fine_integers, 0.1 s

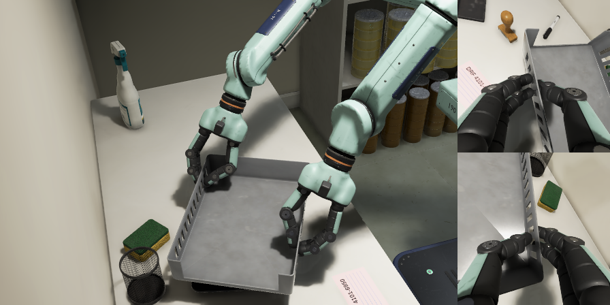R 866 -150 98, 51 26 -82, 77 -57 30, 0, tips 0 -14 175, 15 8 177, -15 7 177. L 719 119 97, 51 26 -82, 77 -57 30, 0, tips 0 11 176, 15 -11 178, -15 -10 178. Camera 990 832 934, -15 -77 -61, -97 25 -7
86554,-15025,9803,25997,14510,9249,0,0,-1387,17517,1517,767,17692,-1517,706,17705,71863,11928,9702,25902,14502,9345,0,0,1088,17609,1517,-1100,17787,-1517,-1050,17792

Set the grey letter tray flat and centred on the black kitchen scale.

89730,-12505,9185,25610,15365,9401,0,0,-250,17024,1517,-192,17268,-1517,-159,17286,73316,13415,9084,25642,15252,9399,0,0,-373,16901,1517,110,17272,-1517,116,17309
